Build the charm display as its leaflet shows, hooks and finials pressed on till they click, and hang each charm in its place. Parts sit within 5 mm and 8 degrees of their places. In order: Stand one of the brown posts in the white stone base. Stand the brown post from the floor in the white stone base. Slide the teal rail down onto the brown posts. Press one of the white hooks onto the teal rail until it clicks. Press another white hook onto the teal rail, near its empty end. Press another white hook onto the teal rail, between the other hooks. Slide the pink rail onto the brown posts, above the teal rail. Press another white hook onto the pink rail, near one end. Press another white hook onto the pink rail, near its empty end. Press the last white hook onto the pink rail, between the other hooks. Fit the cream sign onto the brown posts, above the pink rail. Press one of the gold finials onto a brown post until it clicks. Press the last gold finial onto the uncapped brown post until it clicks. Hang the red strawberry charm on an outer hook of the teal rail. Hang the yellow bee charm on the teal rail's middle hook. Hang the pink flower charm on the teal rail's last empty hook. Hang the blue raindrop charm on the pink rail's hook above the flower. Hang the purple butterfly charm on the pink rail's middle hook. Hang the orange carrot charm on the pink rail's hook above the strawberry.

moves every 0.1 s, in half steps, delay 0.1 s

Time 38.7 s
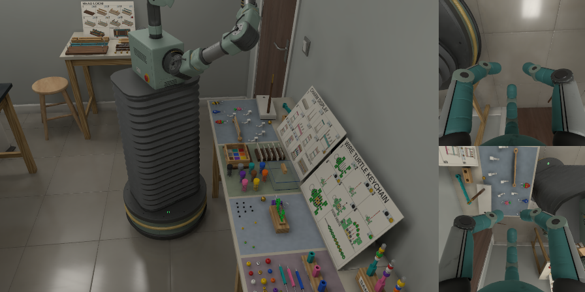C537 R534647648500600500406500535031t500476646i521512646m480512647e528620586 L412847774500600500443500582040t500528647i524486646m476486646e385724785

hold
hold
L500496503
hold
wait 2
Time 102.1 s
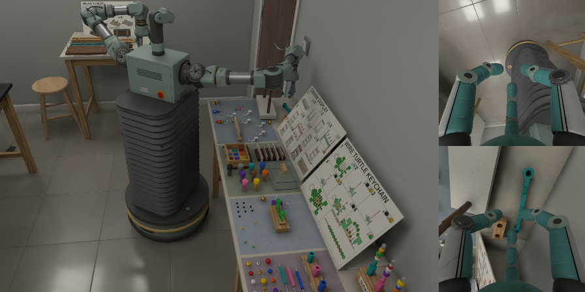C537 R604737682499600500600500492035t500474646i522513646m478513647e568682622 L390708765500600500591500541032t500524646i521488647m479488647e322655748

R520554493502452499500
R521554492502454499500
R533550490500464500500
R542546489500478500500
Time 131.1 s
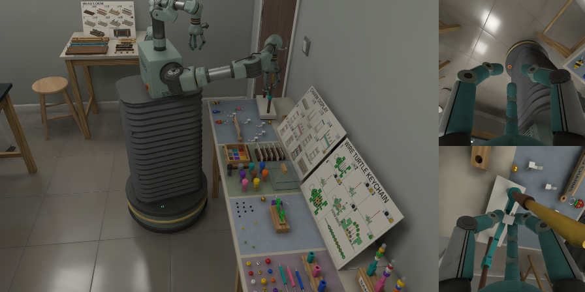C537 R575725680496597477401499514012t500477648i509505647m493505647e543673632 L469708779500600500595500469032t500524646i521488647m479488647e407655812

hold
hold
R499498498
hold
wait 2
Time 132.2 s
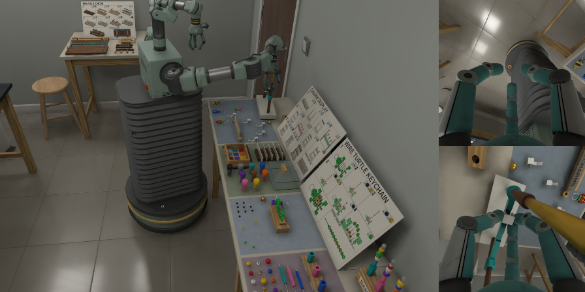C537 R574726681496597477401500516012t500477648i509505647m493505647e543674632 L469708779500600500595500469032t500524646i521488647m479488647e407655812

R499510498
hold
R498504497
hold
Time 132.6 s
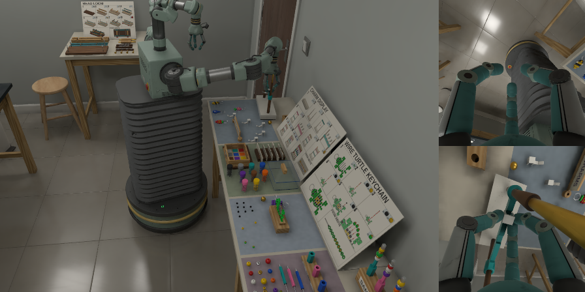C537 R575728681496597477401500516012t500477648i509505647m493505647e543675632 L469708779500600500595500469032t500524646i521488647m479488647e407655812

hold
hold
R498506497
R499516496
R499520496
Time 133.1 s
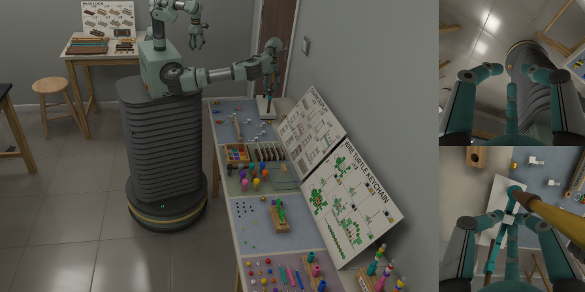C537 R574729681496597478401500516012t500477648i509505647m493505647e543676632 L469708779500600500595500469032t500524646i521488647m479488647e407655812

R499516496
R498508497
hold
hold
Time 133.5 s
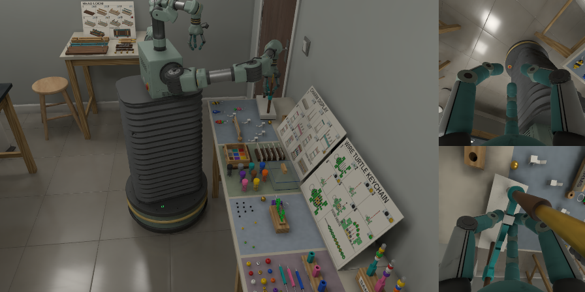C537 R574731680496597478401500516012t500477648i509505647m493505647e543678631 L469708779500600500595500469032t500524646i521488647m479488647e407655812

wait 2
R499504498
R499510498
R499514498
R498516497
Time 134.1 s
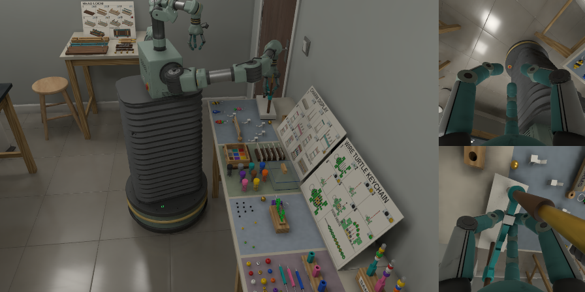C537 R574732681496597478401500516011t500478647i508505647m493505647e544678631 L469708779500600500595500469032t500524646i521488647m479488647e407655812

R499520496
R499524496t500504499
Ri499498500
hold
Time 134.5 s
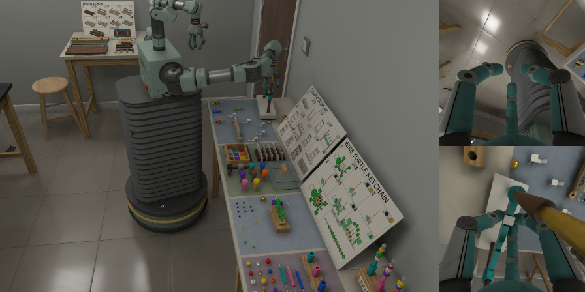C537 R574732681497597478401500516012t500477648i509505646m493505647e544679632 L469708779500600500595500469032t500524646i521488647m479488647e407655812

Ri498498500
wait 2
R499514496
R499506496
R499498496
R499492496
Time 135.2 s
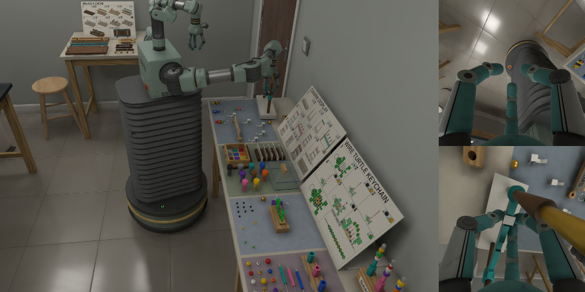C537 R574732681496597477401500516012t500477648i509505646m493505647e544678632 L469708779500600500595500469032t500524646i521488647m479488647e408655812

R499490496
hold
Rt500504499i499498499
hold
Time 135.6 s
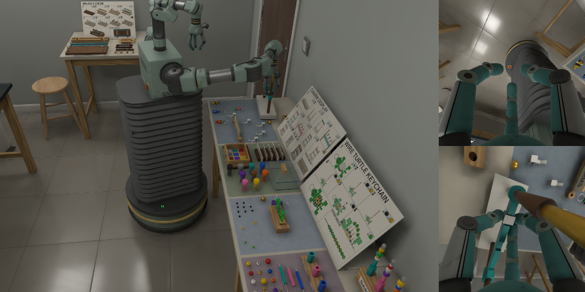C537 R575732681496597477401500516012t500477648i509505647m493505647e543678631 L469708779500600500595500469032t500524646i521488647m479488647e407655812

hold
hold
R499504498
R498508497
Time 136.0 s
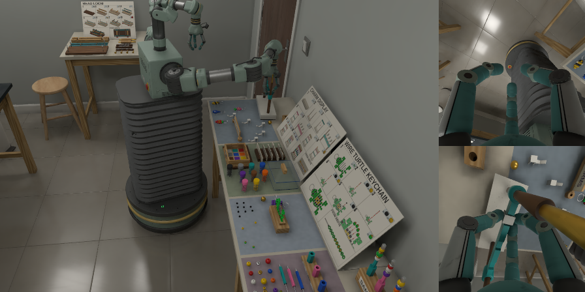C537 R575731681496597478401500516012t500477648i509506647m493505647e543678631 L469708779500600500595500469032t500524646i521488647m479488647e407655812

R498508497
R498504497
Ri499499500
hold
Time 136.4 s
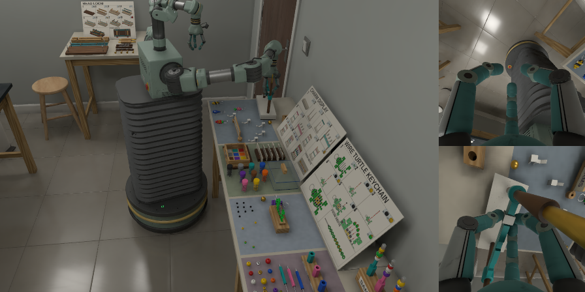C537 R574732681496597478401500516012t500477648i509506647m493505647e544678631 L469708779500600500595500469032t500524646i521488647m479488647e407655812

hold
Rt500498499i502500500m498501500
hold
Rt500498499i501500500
Rt500498499
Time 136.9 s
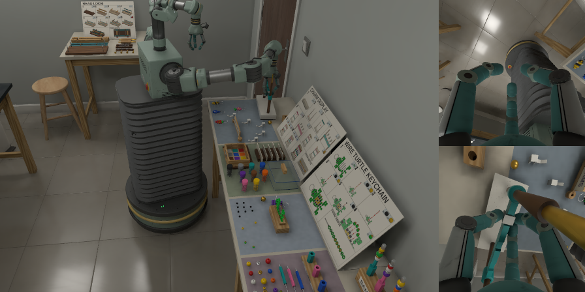C537 R574732681496597478401500516014t500475647i509505646m492506647e544678631 L469708779500600500595500469032t500524646i521488647m479488647e407655812

Rt500497500
Rt500496500
Rt500495501
Rt500495501
Rt500495500
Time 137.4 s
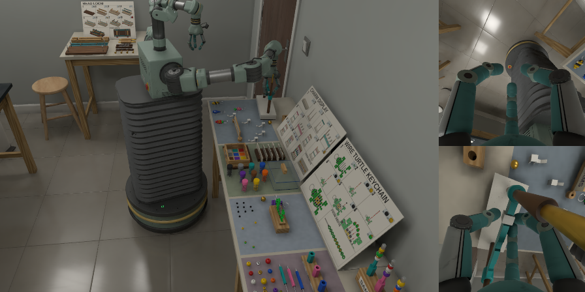C537 R574732681496597478401500516019t500470647i509505646m491506647e544678631 L469708779500600500595500469032t500524646i521488647m479488647e407655812

Rt500496500
Rt500496500
Rt500495500
Rt500495500
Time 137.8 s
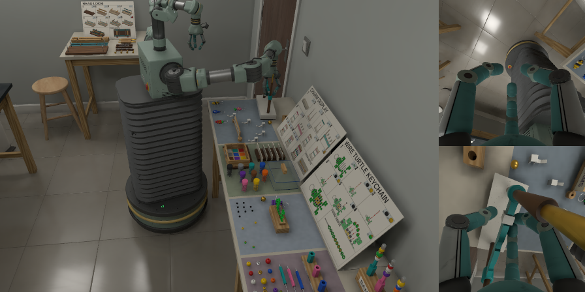C537 R574732681496597478401500516022t500465648i509505646m491506647e544678631 L469708779500600500595500469032t500524646i521488647m479488647e407655812

hold
R499490496
R499470496
R498450497
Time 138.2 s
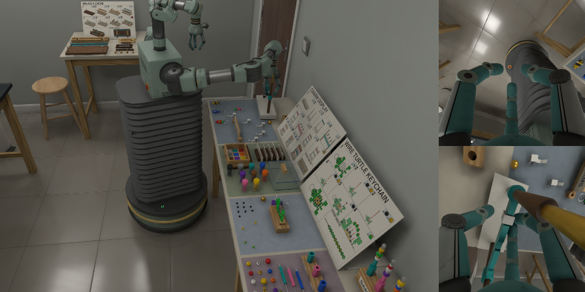C537 R574732680496597477401500516025t500460648i510505647m491506647e543678631 L469708779500600500595500469032t500524646i521488647m479488647e407655812

R499434498t500501500
R484436505
R462446516t500502500m499500500
R430464520t500502500
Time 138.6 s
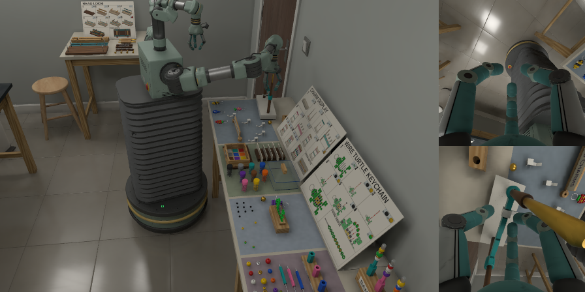C537 R574723681496597478401500516025t500461648i510506647m491506647e542672632 L469708779500600500595500469032t500524646i521488647m479488647e407655812

R402480519t500501499
R384496499506496501500
R380510477515488504500
R390526450522482506500
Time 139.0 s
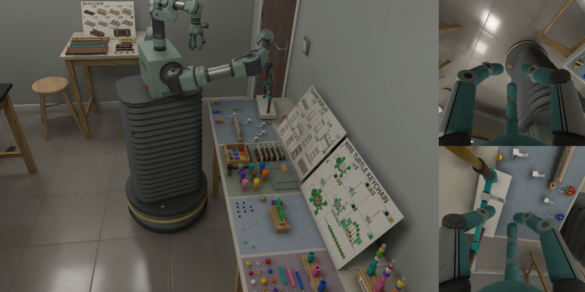C537 R558719683497598479401500515024t500462647i510506647m490506647e542671626 L469708779500600500595500469032t500524646i521488647m479488647e407655812

R409540428525480506500
R435552414525480506500
R464560405526478505500
R494566399525478504500
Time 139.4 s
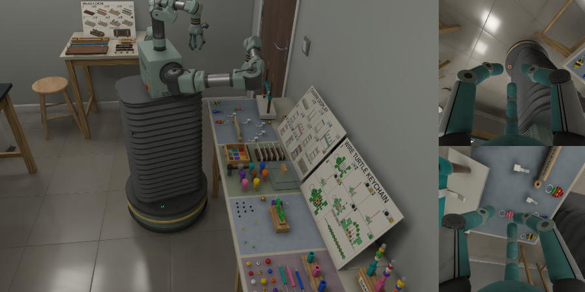C537 R544725674496599490400496505024t500462647i510506647m490506647e542680611 L469708779500600500595500469032t500524646i521488647m479488647e407655812

R522568399527476502500
R546568405527478502500
R565568414528476501500
R578566424527478500500
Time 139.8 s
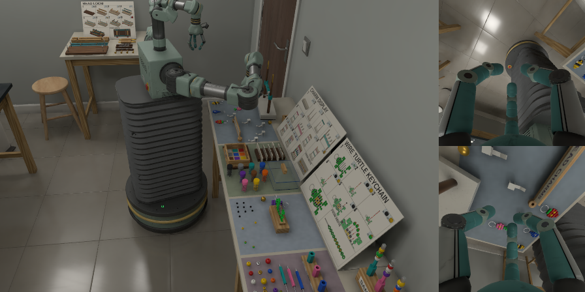C537 R548738657494600507401495489024t500462647i510506647m490506647e533694584 L469708779500600500595500469032t500524646i521488647m479488647e407655812

R584564432526478498500
R578558447524480495500
R561552462519484496500
R539538478512490496500
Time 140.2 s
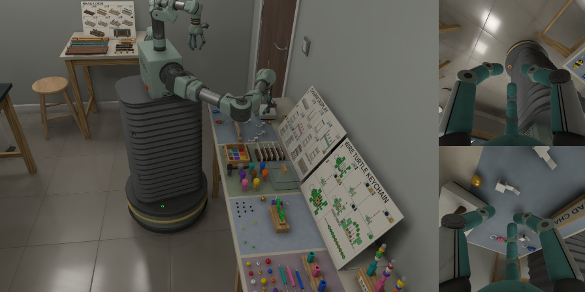C537 R562749646492597521403498475024t500462647i510506647m490506647e527700575 L469708779500600500595500469032t500524646i521488647m479488647e407655812

R517520490
hold
R499498498502500499500
hold
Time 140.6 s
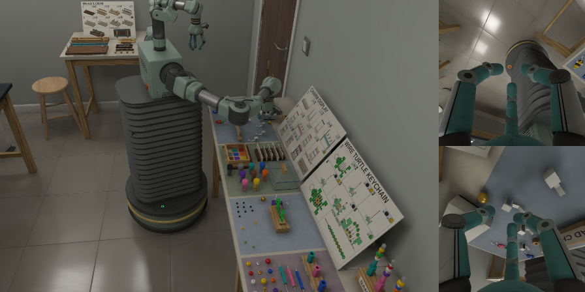C537 R565753645492597524404500472024t500462647i510506647m490506647e527701575 L469708779500600500595500469032t500524646i521488647m479488647e407655812

hold
Rt500502500i498499500m502499500
hold
Rm502498500
Ri498499500m502498499
hold
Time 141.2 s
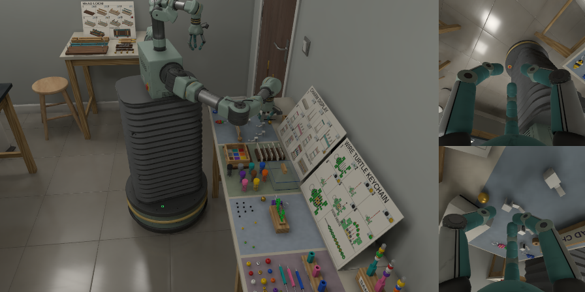C537 R565753645493597525404500472020t500464647i508504647m492504647e527702574 L469708779500600500595500469032t500524646i521488647m479488647e407655812

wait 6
R497496502
hold
hold
R498498501
hold
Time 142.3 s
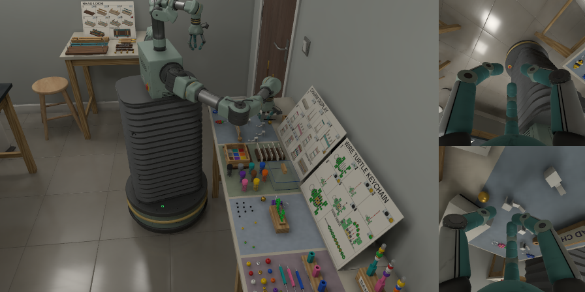C537 R565753645493597525404500472019t500464647i507504647m492504647e527701574 L469708779500600500595500469032t500524646i521488647m479488647e407655812

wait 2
R496512501
R496528501
R496540501500502500500
R498538501
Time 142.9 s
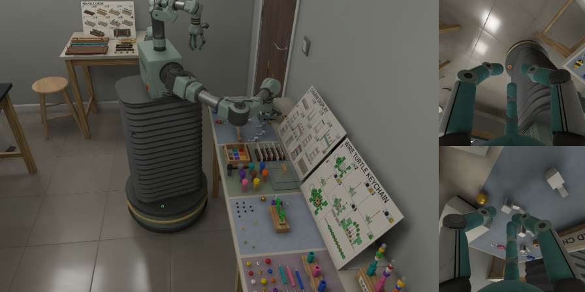C537 R565756645493597525404500472019t500464647i507504647m492504647e527702575 L469708779500600500595500469032t500524646i521488647m479488647e407655812

R498534501
R498526501
R497516500
hold
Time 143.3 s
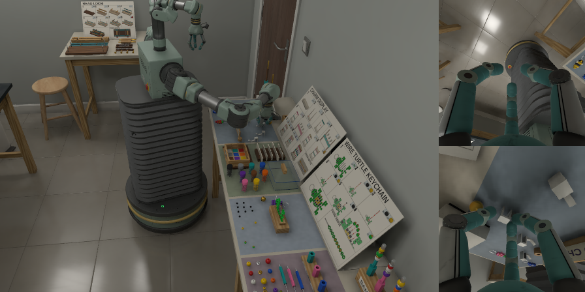C537 R565762646493597525404500473019t500464647i507504647m492504647e526706575 L469708779500600500595500469032t500524646i521488647m479488647e407655812

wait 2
Rt500502501
Rt500501501
Rt500501501
Rt500502501
hold
Rt500502501
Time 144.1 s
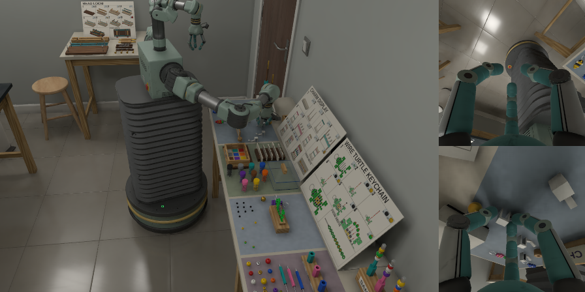C537 R565762646493597525404500473018t500466648i507504647m492504647e526706575 L469708779500600500595500469032t500524646i521488647m479488647e407655812

Rt500503500
Rt500503500
Rt500504500
Rt500504500
Rt500504500
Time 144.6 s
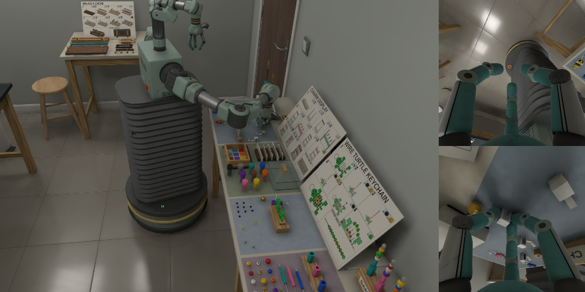C537 R565762646493597525404500473015t500471648i507504647m492504647e526706575 L469708779500600500595500469032t500524646i521488647m479488647e407655812

Rt500504499
Rt500505499
Rt500505499
R497488500t500505499
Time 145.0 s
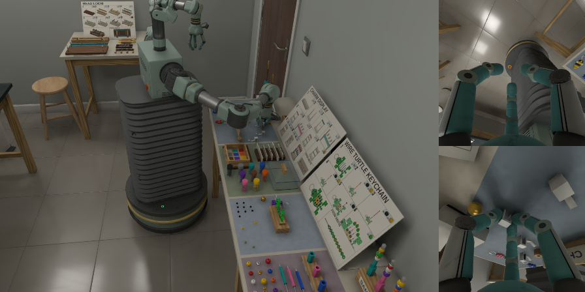C537 R565762646493597525404500473012t500475648i507505647m492505647e526706575 L469708779500600500595500469032t500524646i521488647m479488647e407655812

R497470500t500506498i500499499m502499499
R492450503t500506498i501498500
R484438509t500506498i501497499m501498500
R467430522t500506498i500496499m500496500
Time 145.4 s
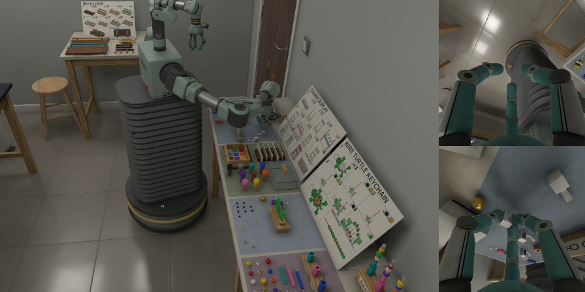C537 R564757646493597525404500473012t500476648i508506647m493506647e526704574 L469708779500600500595500469032t500524646i521488647m479488647e407655812

R452420539
R442410556
R443404568500504500500
R450402577500508500500
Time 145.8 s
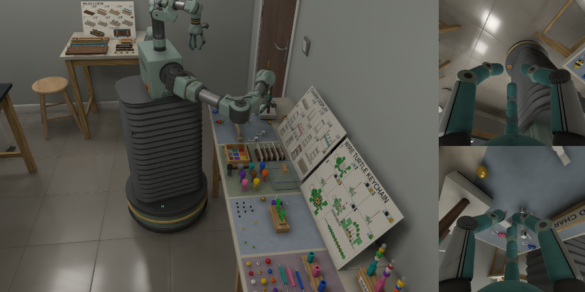C537 R557744652493597525404500473012t500478647i509503647m491505648e528700576 L469708779500600500595500469032t500524646i521488647m479488647e407655812

R461402582498512501500t500504500i497502500
R475402586498512501500t500503500
R490402590500512500500t500504499i496502499
R504406592500512500500t500506498m502497499
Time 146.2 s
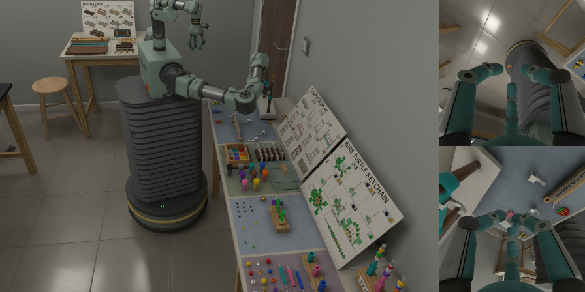C537 R551728666495597525402500480011t500478648i507504647m491506648e534693585 L469708779500600500595500469032t500524646i521488647m479488647e407655812

R517408592500512500500
R531412592501512502500t500506498i499500499
R543416590500512500500
R556422588502514499500
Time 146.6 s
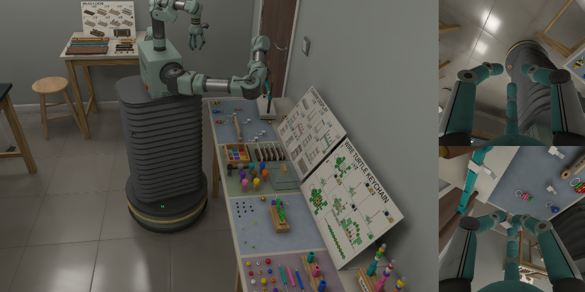C537 R555711684496597525401499487011t500480648i506505646m490507649e541681606 L469708779500600500595500469032t500524646i521488647m479488647e407655812

R568428587502514499500
R573440580502512499500
R574452572502512499500
R564472555
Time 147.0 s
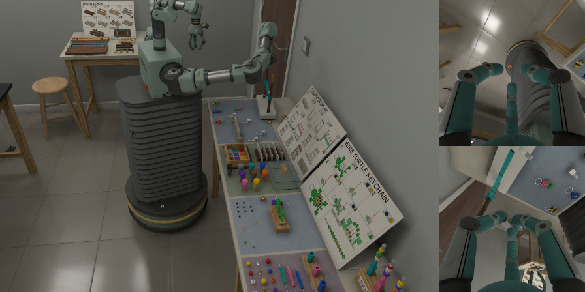C537 R567701698498597525400499495011t500480648i506505646m490507649e542671624 L469708779500600500595500469032t500524646i521488647m479488647e407655812

R548492537500508497500
R529522518
R513552508
R504578499
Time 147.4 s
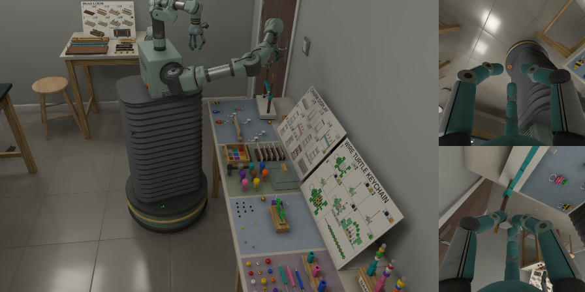C537 R573703704499597525400500498011t500480648i506505646m490507649e542671631 L469708779500600500595500469032t500524646i521488647m479488647e407655812

R500592497
R499594496
R498590497
R498570497
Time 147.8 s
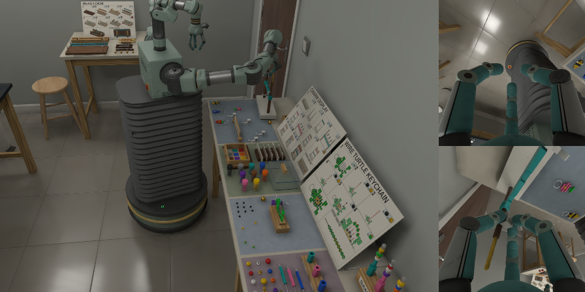C537 R574719704500597525400500498011t500480648i506505646m490507649e544682628 L469708779500600500595500469032t500524646i521488647m479488647e407655812

hold
hold
hold
hold
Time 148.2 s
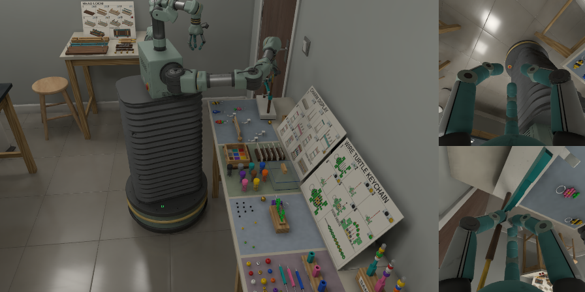C537 R574724704500597525400500498011t500480648i506505646m490507649e544685627 L469708779500600500595500469032t500524646i521488647m479488647e407655812

R499498498
hold
R499500496
hold
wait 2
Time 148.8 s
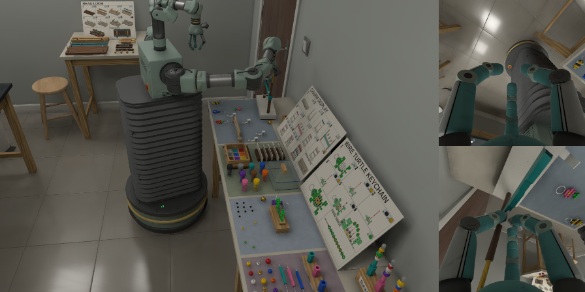C537 R574724704500597525400500498011t500480648i506505646m490507649e544686627 L469708779500600500595500469032t500524646i521488647m479488647e407655812

hold
R499470498
R499442498
R499416498
R496408498
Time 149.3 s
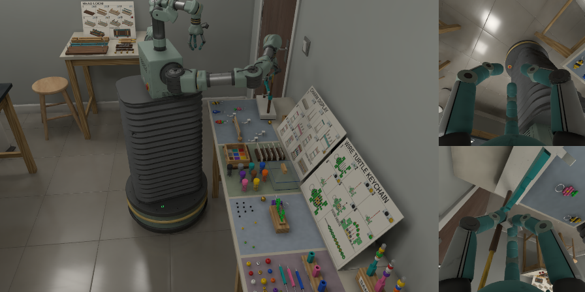C537 R574719704500597526400500498011t500480648i506505646m490507649e544683628 L469708779500600500595500469032t500524646i521488647m479488647e407655812

R496404498
R498406497
R500420490501496502500
R502442483501492502500
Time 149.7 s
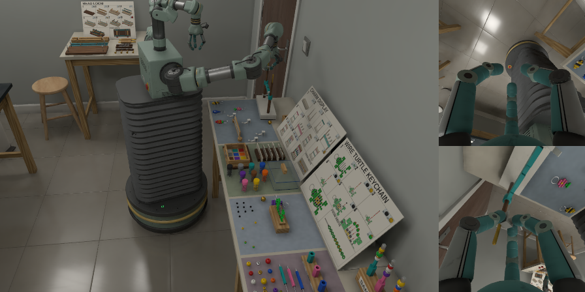C537 R574703704500597526400500498011t500480648i506505646m490507649e542672630 L469708779500600500595500469032t500524646i521488647m479488647e407655812

R504480479503486500500e499496498
R504516482503480500500
R504552489504472499500
R505576496504466499500
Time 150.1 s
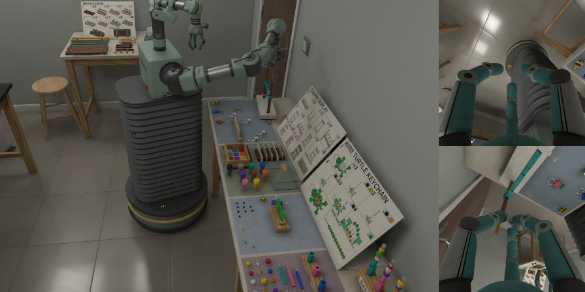C537 R575702701496596527401500487011t500480648i506505646m490507649e542671629 L469708779500600500595500469032t500524646i521488647m479488647e407655812

R504590502507460500500
R501594504507460500500
R500586503507470500500
R498572501504482499500
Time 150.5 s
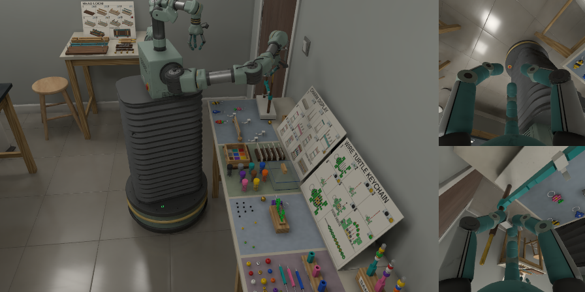C537 R575716702491595529405501468011t500480648i506505646m490507649e544678628 L469708779500600500595500469032t500524646i521488647m479488647e407655812

R499546498
R499522498502496499500
hold
hold
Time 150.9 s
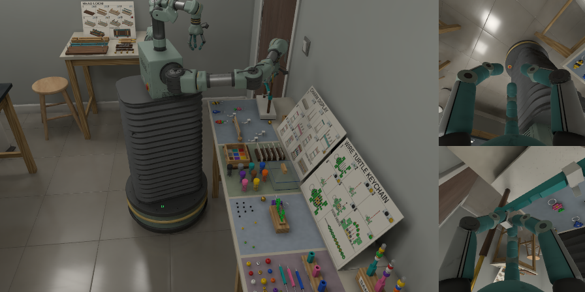C537 R575724702489595530407501462011t500480648i506505646m490507649e544685627 L469708779500600500595500469032t500524646i521488647m479488647e407655812

hold
R498500497
R496502495498498501500
R496506495
R498508497
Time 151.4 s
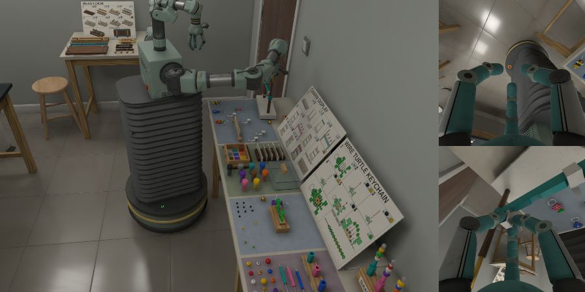C537 R575724702489595529408501461011t500480648i506505646m490507649e544685627 L469708779500600500595500469032t500524646i521488647m479488647e407655812

R499510498
R499512498
R499512498
R498510497
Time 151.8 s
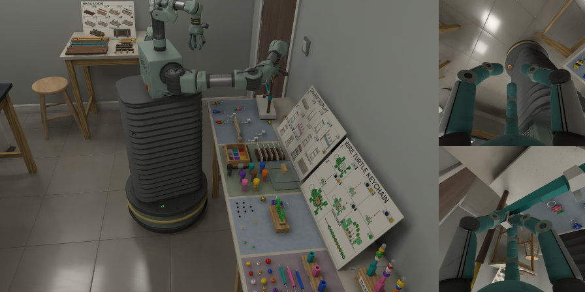C537 R575726702489595529408501461011t500480648i506505646m490507649e544686627 L469708779500600500595500469032t500524646i521488647m479488647e407655812

R498506497
Rt500504498
Rt500506497
hold
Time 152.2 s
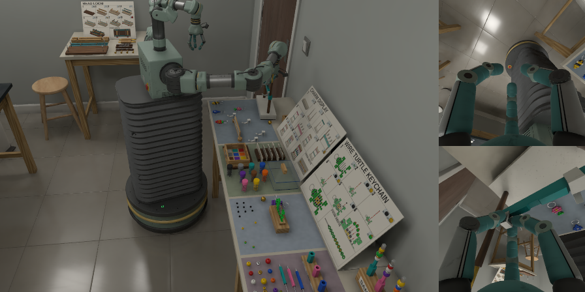C537 R575727702489595529408501461010t500480647i505505645m490507649e544687627 L469708779500600500595500469032t500524646i521488647m479488647e407655812

Ri501500501m502497499
hold
R499498498
R499490498
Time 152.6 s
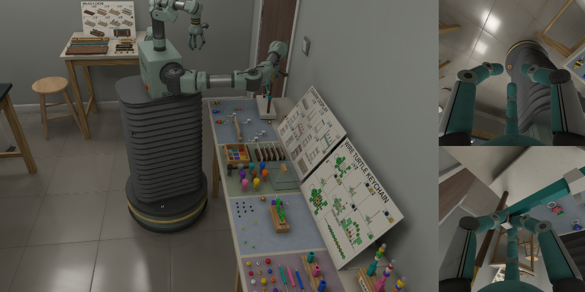C537 R575727702489595529408501461010t500481647i505505646m489507650e544687627 L469708779500600500595500469032t500524646i521488647m479488647e407655812

R497482500
R497476500t500502500m502497499
R497478500t500503500
R499484498t500503500
